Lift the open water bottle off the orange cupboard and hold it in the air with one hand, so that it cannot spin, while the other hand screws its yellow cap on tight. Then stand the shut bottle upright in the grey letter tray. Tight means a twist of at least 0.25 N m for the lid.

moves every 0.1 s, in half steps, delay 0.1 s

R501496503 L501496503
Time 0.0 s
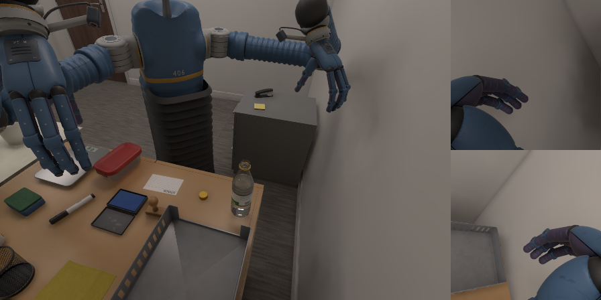C539 R441553322500600500547500412116t515473639i523611642m506611642r489611637e338575376 L569570402500600500453500588116t515527639i523389642m506389642r490388637e617573517

hold
Rr500488501
Rr499450491
Ri501500500r500427464
Rr502437437
Rr502470444
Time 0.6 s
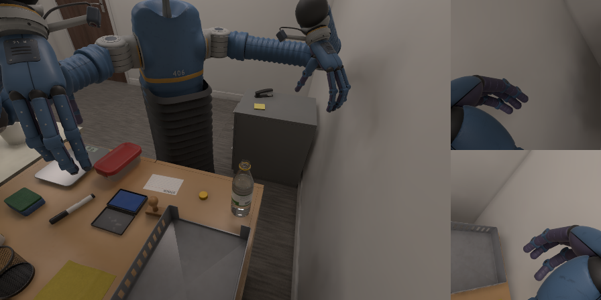C539 R441553322500600500547500412116t515473639i524611642m506611642r489547616e338575376 L569570402500600500453500588116t515527639i523389642m506389642r490388637e617573517

hold
Rr501500491
hold
Re497492501
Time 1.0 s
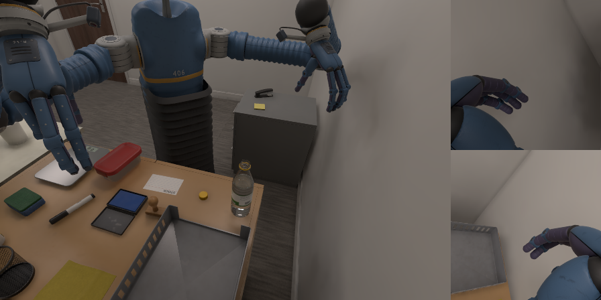C539 R441553322500600500547500412116t515473639i524611642m506611642r491531571e338575376 L569570402500600500453500588116t515527639i523389642m506389642r490388637e617573517

Re482474505
Re476460508
Re475458510
Re476456511 L499496502
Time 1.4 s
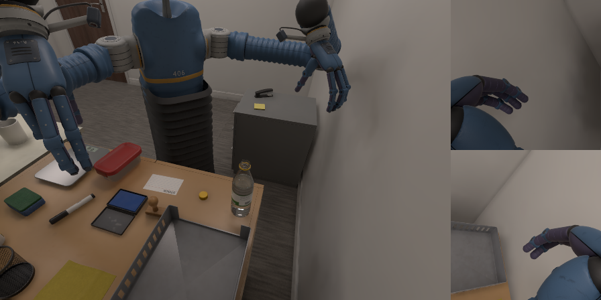C539 R441553322500600500547500412116t515473639i524611642m506611642r491531571e333567378 L569570402500600500453500588116t515527639i523389642m506389642r490388637e617573517

Re475456513
Re478458512
Re485466509 L501498503
Re491474506
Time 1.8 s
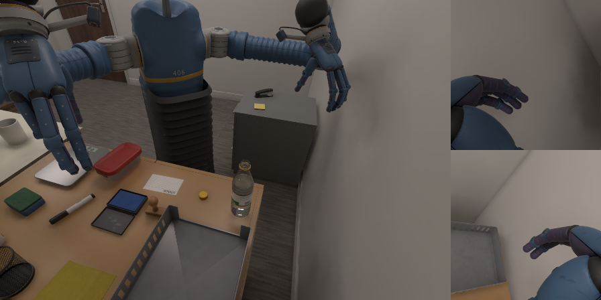C539 R441553322500600500547500412116t515473639i524611642m506611642r491531571e328558381 L569571402500600500453500588116t515527639i523389642m506389642r490388637e617573517

hold
hold
hold
R506508513500490500500t500503501i500497500m500497500 L491502499494498506500
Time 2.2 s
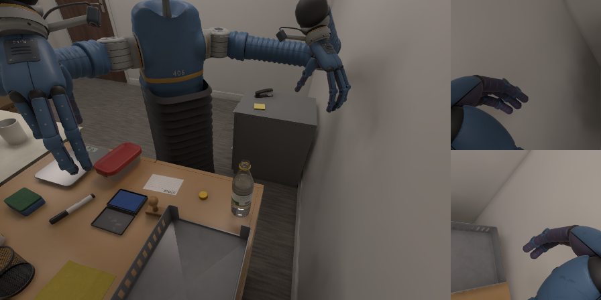C539 R441553322500600500547500412116t515473639i524611642m506611642r491531571e327556381 L569570402500600500453500588116t515527639i523389642m506389642r490388637e617573517

R510522525500480500500t500506502i500494500m500494500 L481510497488494511500
R515536536499472502500t500509502i500491500m500491500 L473516494483490515500
R520542543499466502500t500510502i500490500m500490500 L467518493479488518500
R520546546502464501500t500510503i500489500m500489500 L464520494477488521500
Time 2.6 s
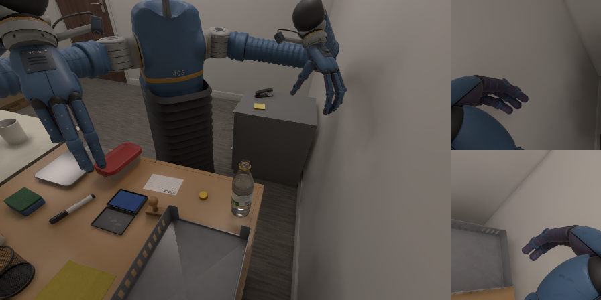C539 R443559327499600500560500420109t515479640i524603642m506603642r491531571e324560382 L564573400492599491449504586116t515527639i523389642m506389642r490388637e617578519

R520546546502462501500t500509503i500489500m500489500 L465522492477488521500
R520546546502462501500t500512500i500489500m500489500 L465522492477488521500
R521546545500462500500t500511499i500490500m500489500 L463522491479488522500
R521546545500462500500t500504499i500499500m500499500r500500499e493522503 L463522491479488522500
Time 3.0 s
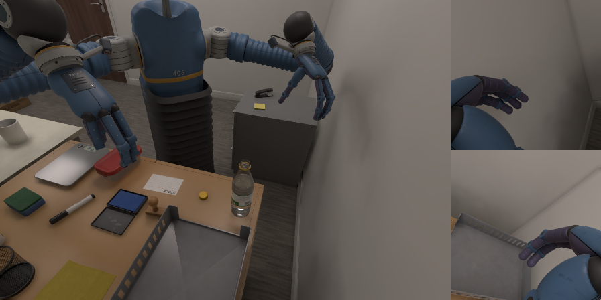C539 R448570336498600500580502440080t515494644i524589642m506590642r491531571e322566383 L556578397479594473440509580116t515527639i523389642m506389642r490388637e617587521

R520548546502464501500t500516503i499493499m500493498r500501497 L463522491477488521500
R520546546502464501500t500495497i500498500m500498500r500500499 L462524492477488521500e494546510
R521548545502462501500t500498496i500496500m500496500r500500501 L463524491477488521500e493546507
R521546545502462501500t500495497 L463524491477488521500
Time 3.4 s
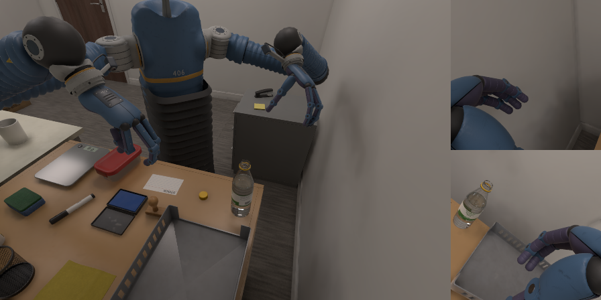C539 R452580345497600499593502464069t515499644i524583642m506583641r491532569e321570384 L547583394468584456432511572116t515527639i523389642m506389642r490388637e616596523

R520548546502464501500t500500499r500500501 L460526491477488521500
R520544546499464502500t500505501 L462524490477488521500
R522546547499462502500t500513503i499493499m500493499r500500498 L460524491478488519500
R523546546502462501500t500501500i500501500m501500500r500500499 L463526491478488519500
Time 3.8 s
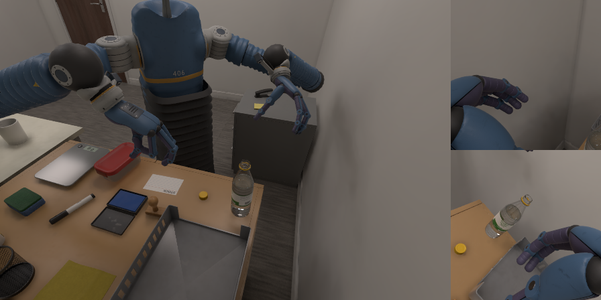C539 R456591355496600498599504491070t515498642i524583642m506583642r491531571e323576383 L539588390461570440424512564116t515527639i523389642m506389642r490388637e613608523

R521548545502462501500t500499499i500502500r500500501e519524493 L462526490477488521500
R520546543502464501500t500495499m500504501r500500501 L463530488477488521500
R520546546502464501500i500501500 L461530487477488521500
R522548547501462503500t500499500 L461536482477488521500e457582489
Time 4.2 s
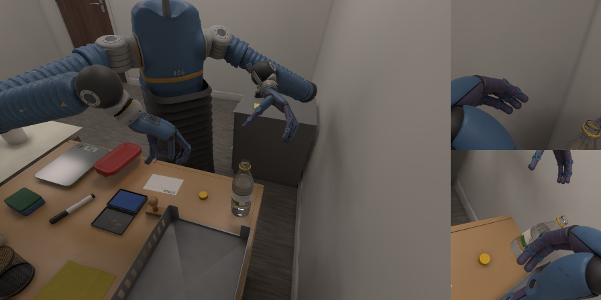C539 R461601364496600498598504518068t515500643i524583642m506583642r491531571e326581382 L530593387458553427417509555116t515527639i523389642m506389642r490388637e606624521

R521548545501462503500 L460542477477488521500e451586488
R521546545502462501500 L462550471477488521500e439594487
R520546546500464500500 L464554467478488519500e431596489
R517538540499470502500 L471552467482490517500e435584494
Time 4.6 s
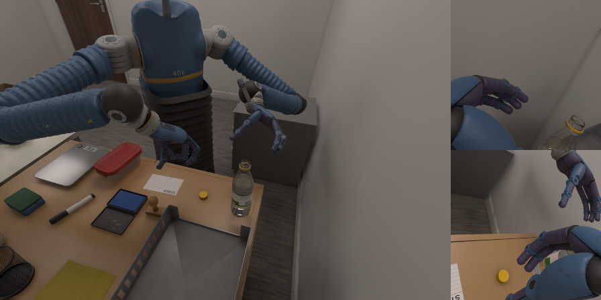C539 R465613373496600497589505545069t515500643i524583642m506583642r491531571e332587380 L522603380458534416411504546116t515527639i523389642m506389642r490388637e594642519

R515532533501474503500 L479548470486492515500e443568497
R513522525502480501500 L486538477489494510500e456550498
R508514517500488500500 L491526485492496505500e471534498
R504504509500494500500 L495510492496498502500e484516499
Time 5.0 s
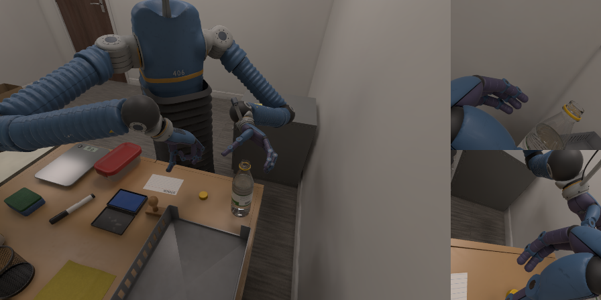C539 R468619379495600496580506560069t515500643i524583642m506583642r491531571e336590379 L518612374460522411409501541116t515527639i523389642m506389642r490388637e585653518

Le493506500
hold
hold
hold
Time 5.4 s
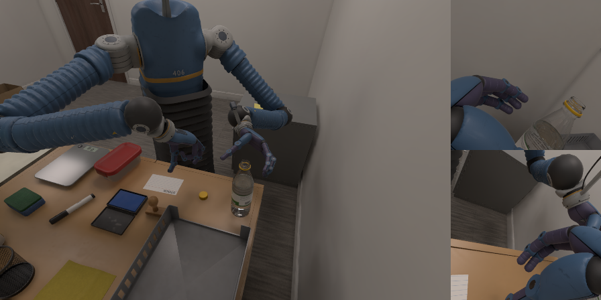C539 R468620380495600496579506561069t515500643i524583642m506583642r491531571e336590379 L518613373460521411409500541116t515527639i523389642m506389642r490388637e584654518

hold
L502494504
R501494506 L502492504
hold
R501494503
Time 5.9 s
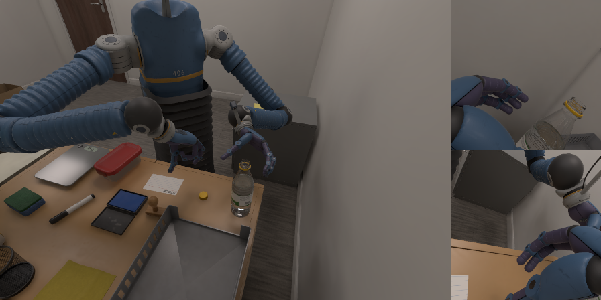C539 R468620380495600496579506561069t515500643i524583642m506583642r491531571e336590378 L518612373460521411409501541116t515527639i523389642m506389642r490388637e584654518

hold
hold
L494506484t500498501i500503500m500503500r500503500
L488514464t500495502i500506500m500506500r500506500
L483520452t500492502i500509500m500509500r500509500e474510462
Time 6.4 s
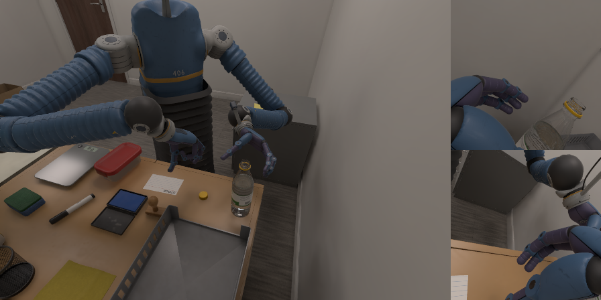C539 R468619380495600496579506561069t515500643i524583642m506583642r491531571e336590379 L517613370460521411409500541116t515526639i523391642m506391642r490390637e582655515

L481522448t500490502i500510500m500510500r500510500e474508459
L482522446t500490502i500511500m500511500r500511500e469510459
L481518448i500505500m500505500r500505500e468508461
L485518457t500497499i500505500m500505500r500505500e471506467
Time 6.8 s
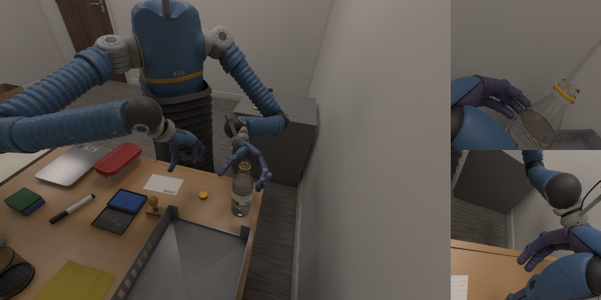C539 R468620380495600496579506561069t515500643i524583642m506583642r491531571e337590378 L512619357460521411409500541094t515513642i523404642m506404642r490404637e576656507

L488514466i500504500m500504500r500504500e477506473
L492508476t499500500e481506481
L495504485t499499502e487502487
L499498494t500496503e493500493
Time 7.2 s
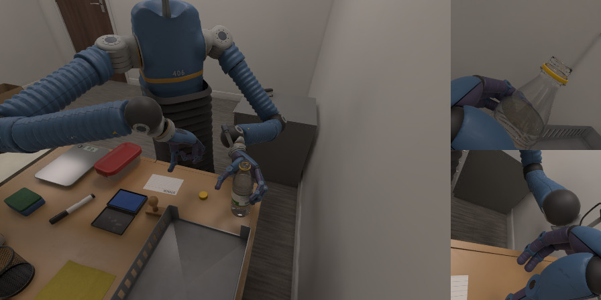C539 R468620380495600496579506561069t515500643i524583642m506583642r491531571e337590378 L510622351460521411409501541090t515513642i523408642m506408642r490407637e572657503

Lt500492503i500504500m500502500e498502496
L501498503t500499500i500499500m501500500
Lt500499497i500499500m500499500
Li500502500m500502500r500502500
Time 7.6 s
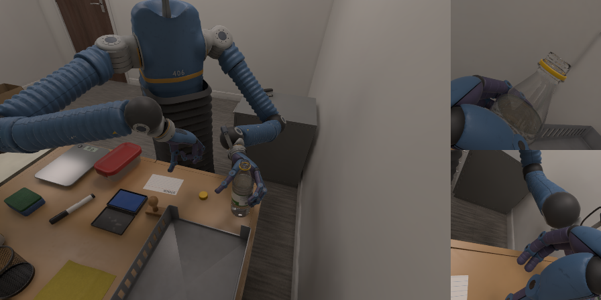C539 R468620380495600496579506561069t515500643i524583642m506583642r491531571e337590378 L510622351460521411409500541086t515510643i523408642m506408642r490407637e572657502

Lt500496498i500505500m500505500r500505500
Lt500500499i500505500m500505500r500505500
Lt500501500i500505500m500505500r500505500
Li500505500m500505500r500505500
